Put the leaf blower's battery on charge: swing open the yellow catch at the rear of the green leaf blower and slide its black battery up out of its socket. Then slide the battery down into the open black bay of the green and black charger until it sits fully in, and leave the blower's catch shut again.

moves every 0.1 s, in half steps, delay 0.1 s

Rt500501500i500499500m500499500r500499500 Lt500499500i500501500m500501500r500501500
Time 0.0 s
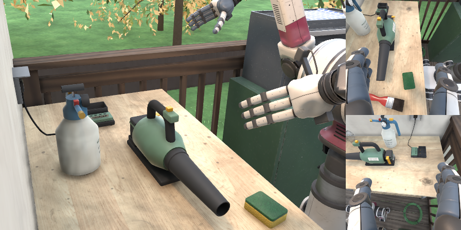C526 R531561568433559455444500583126t500425645i523574647m500574647r477574647e578505518 L560575411463562569590505543126t500576645i523426647m500426647r477426647e656541346

R489506489504494501500t500505500i500495500m500495500r500495500 L489502511498500501500t500495500i500505500m500505500r500505500
R473518470510484503500 L472506528495500503500i500505500m500505500r500505500
R457528453516476502500i500498500m500498500r500498500 L458508540493500502500t500495500i500505500m500505500r500505500
R447534444518472503500t500506502i500498501m500498501r500498501 L453508545491500504500t500496500i500504500m500504500r500504500
R446536440519470505500t500501500i500499500m500499500r500499500 L452508547489500503500t500496500i500505500m500505500r500505500
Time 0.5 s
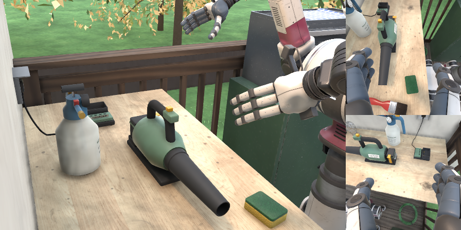C526 R525565561438562452434493575122t500430645i523569647m500569647r477569647e576507515 L553576418463564567590508543120t500570645i523432647m500432647r477432647e651538349

R446534440519470505500t500504502i500497501m500497501r500497501 L449508550489500503500i500504500m500504500r500504500
R446536440519470505500t500509502i500495501m500495501r500495501 L446508554490500506500t500497500i500504500m500504500r500504500
R446536438520470503500t500498499i500502499m500502499r500502499 L446510554490500506500t500497500i500504500m500504500r500504500
R446534438519470505500t500502500i500499500m500499500r500499500 L446510554490500506500t500497500i500504500m500504500r500504500
R446534440519470505500t500495498i500503499m500503499r500503499 L446510554491500504500t500497500i500504500m500504500r500504500e439488548
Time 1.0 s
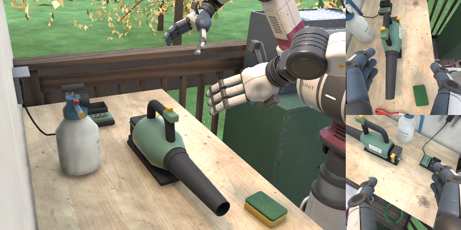C526 R511575545450569448417479551114t500435647i523566648m500566648r477566648e570514505 L539578431461569560590515541109t500565645i523439647m500439647r477439647e635531360

R446536440519468505500i500501499m500501499r500501499 L446510554491500504500t500497500i500504500m500504500r500504500
R444536437520468503500 L445510551488500505500t500497500i500504500m500504500r500504500
R444534437519470505500t500498499 L447510552488500505500t500496500i500504500m500504500r500504500
R446534440519470505500 L446508554490500506500i500504500m500504500r500504500
R446536440519470505500 L446510554490500506500t500496500i500504500m500504500r500504500
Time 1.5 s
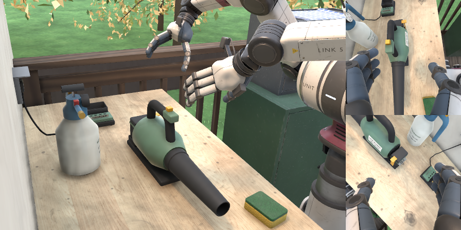C526 R496584528462577448407468520119t500431645i523568647m500568647r477568647e564522496 L525581445459574554590522538099t500561646i523444647m500444647r477444647e620527375

R446536438519470505500 L447510552490500506500t500496500i500504500m500504500r500504500
R446536438519470505500 L447510552490500506500t500496499i500504500m500504500r500504500
R446534438519470505500 L446508554488500505500t500496499i500505500m500505500r500505500
R444534437519470505500 L446510554488500505500t500496500i500505500m500505500r500505500
R444536437519470505500 L449510552490500506500t500496500i500505500m500505500r500505500
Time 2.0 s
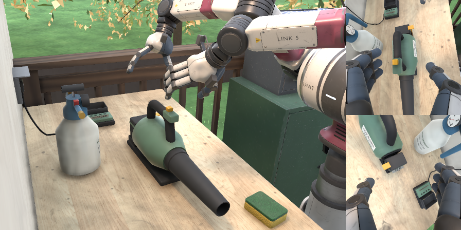C526 R482594512473585454407464487119t500431645i523568646m500568646r477568646e559532489 L510584459456577546589529535087t500555645i523450647m500450647r477450647e607528393

R446536438519470505500 L452508547491500504500t500496500i500505500m500505500r500505500e461526560
R448534440519470505500 L455508544493500504500t500496500i500505500m500505500r500505500
R456530449515474504500 L460508539493500504500t500495500i500505500m500505500r500505500
R465524460511480505500 L468506533493500504500t500495500i500505500m500505500r500505500
R480514476507488504500 L480502521t500495500i500505500m500505500r500505500
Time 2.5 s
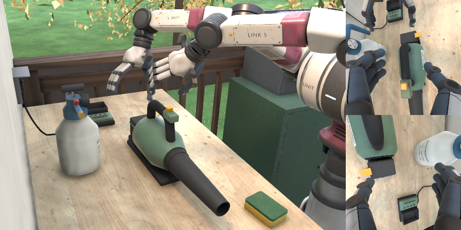C526 R469603497482591463416466458119t500431645i523568646m500568646r477568646e553543486 L498586471454579540588535532075t500550645i523457647m500457647r477457647e597534410

R492504490 Lt500495500i500505500m500505500r500505500
R499500498 Lt500496500i500505500m500505500r500505500
L500500500t500496500i500505500m500505500r500505500
Lt500495500i500505500m500505500r500505500
Lt500495500i500505500m500505500r500505500
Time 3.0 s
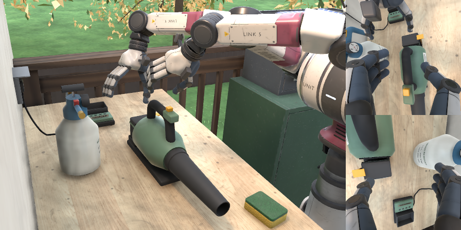C526 R467604495482592464418466454119t500431645i523568646m500568646r477568646e551545485 L497586472453579539588536532063t500545645i523464647m500464647r477464647e595536414

Lt500495500i500505500m500505500r500505500
Lt500495500i500505500m500505500r500505500
Lt500495500i500505500m500505500r500505500
Lt500495500i500505500m500505500r500505500
Lt500495500i500505500m500505500r500505500
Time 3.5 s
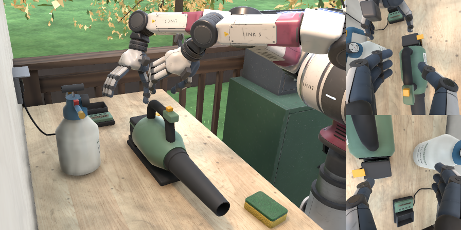C526 R467604495482591464418466454119t500431645i523568646m500568646r477568646e552545485 L497586472453579540588536532049t500538645i523471647m500471647r477471647e595536414

Lt500495500i500505500m500505500r500505500
Lt500495500i500505500m500505500r500505500
Lt500495500i500505500m500505500r500505500
Lt500495500i500505500m500505500r500505500
Lt500495500i500505500m500505500r500505500
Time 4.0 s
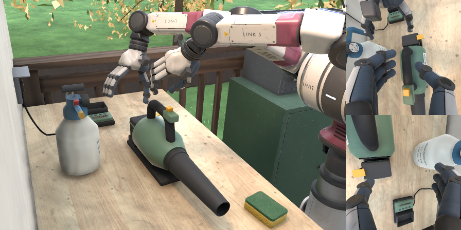C526 R467604495482591464418466454119t500431645i523568646m500568646r477568646e552545485 L497586472453579540588536532036t500532645i523478647m500478647r477478647e595536414

Lt500494500i500505500m500505500r500505500
Lt500494500i500505500m500505500r500505500
Lt500494500i500506500m500506500r500506500
Lt500494500i500506500m500506500r500506500
Lt500494500i500506500m500506500r500506500
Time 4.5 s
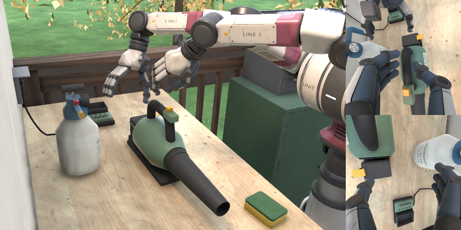C526 R467604495482591464418466454119t500431645i523568646m500568646r477568646e552545485 L497586472453579540588536532021t500524645i523485647m500485647r477485647e595536414

Lt500494500i500506500m500506500r500506500
Lt500494500i500506500m500506500r500506500
Lt500494500i500506500m500506500r500506500
Lt500494500
Lt500494500
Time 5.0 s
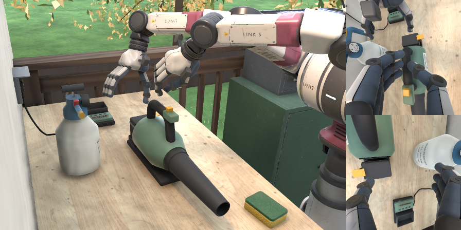C526 R467604495482591464418466454119t500431645i523568646m500568646r477568646e552545485 L497586472453579540588536532005t500516645i523494647m500494647r477494647e595536414

Lt500494500
Lt500494500e496508491
Lt500494500e491518481
Lt500497499i500502499m500502499r500502499e489522478
Lt500490495i500506497m500507497r500506497e489524478
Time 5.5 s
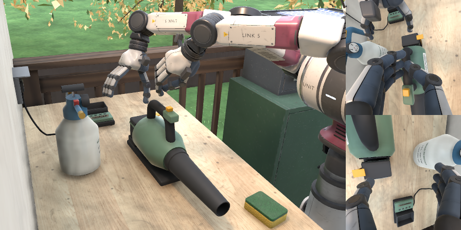C526 R467604495482591464418466454119t500431645i523568646m500568646r477568646e552545485 L497586472453579539588536532000t500510646i523495647m500494647r477495647e594537412

Re501484511 Lt500494497i500504499m500505498r500504499
Re506464524 Lt500497499i500501500m500503499r500501500
Re507452537 Lt500498499
R500502500e506454541
Re506454545 Li500499500r500499500
